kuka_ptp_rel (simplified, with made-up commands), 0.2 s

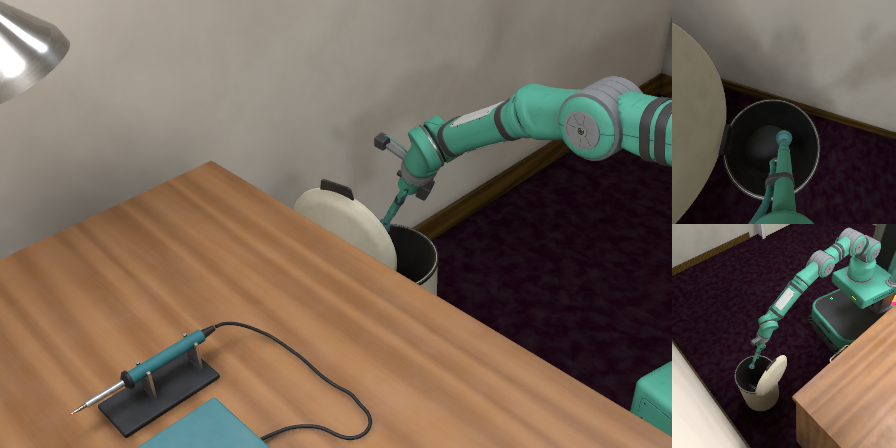R joints -10 57 32 36 -8 31 143, 903 145 416, 48 8 -87, 57 -79 24, 40. Torso joints 235. Camera -302 890 1435, 72 -38 -58, -50 -86 -6

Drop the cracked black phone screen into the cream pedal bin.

PTP_REL {A1 0.63, A2 -3.45, A3 -1.08, A4 1.52, A5 -1.05, A6 3.74, A7 -1.15}
